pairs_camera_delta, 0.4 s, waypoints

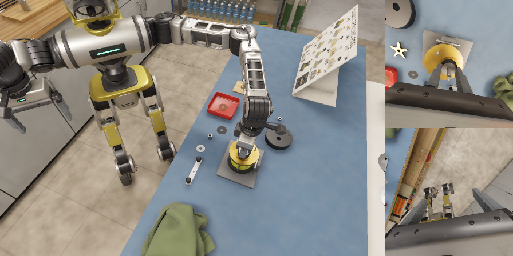R -398 -17 633, 2 61 79, -93 30 -21, 110. L 177 74 790, 2 61 79, -41 73 -55, 33. Base. Camera 793, -2 -61 -79

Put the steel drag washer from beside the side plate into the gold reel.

R: position x=+0 y=+0 z=+0 | L: position x=+0 y=+7 z=+9 rotation rx=+0.1 ry=+0.0 rz=-0.1 grip=-4 | base forward=+0 left=+0 turn_left=+0.0
